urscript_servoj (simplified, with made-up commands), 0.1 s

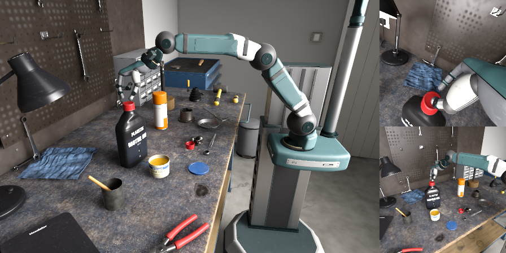R joints 77 31 57 47 30, 252 -683 1126, 34 -13 -93, -18 -98 7, 9, tips 16 29 123, 16 62 124, 7 44 73. Torso joints 497. Camera 1080 -352 1400, -90 -11 -42, -12 99 0
servoj([1.3388, 0.5364, 0.9870, 0.8277, 0.5235])
rq_move(231)
set_thumb([0.016, 0.029, 0.123])
set_index([0.016, 0.062, 0.124])
set_middle([0.007, 0.044, 0.073])
set_torso([0.497])

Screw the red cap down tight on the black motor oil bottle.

servoj([1.3226, 0.6553, 0.7431, 1.0265, 0.1596])
rq_move(209)
set_thumb([0.015, 0.024, 0.125])
set_index([0.015, 0.069, 0.126])
set_middle([0.006, 0.044, 0.074])
